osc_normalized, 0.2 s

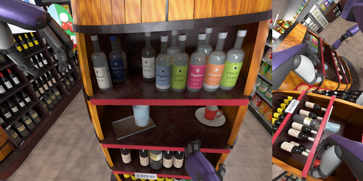R 552 -540 27, 72 -59 -38, 64 77 1, 106, tips 26 16 218, 37 148 220, 7 147 219, -22 149 213, -48 152 191. L 483 91 616, 18 0 -98, -32 94 -6, 60, tips 26 -37 218, 36 -123 220, 7 -123 219, -22 -124 213, -48 -143 191. Camera 84 -260 779, 83 13 -54, 11 -99 -8

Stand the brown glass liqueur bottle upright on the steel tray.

[0.000, 0.000, 0.000, 0.000, 0.000, 0.000, -0.26, 0.000, 0.000, 0.000, 0.000, 0.000, 0.000, 0.000, 0.000, 0.000, 0.000, 0.000, 0.000, 0.000, 0.000, 0.000, 0.030, -0.092, -0.062, -0.042, -0.175, -0.226, 0.32, 0.000, 0.013, 0.000, 0.000, 0.025, -0.003, 0.000, 0.017, 0.000, 0.000, 0.009, 0.000, 0.000, 0.078, 0.000]
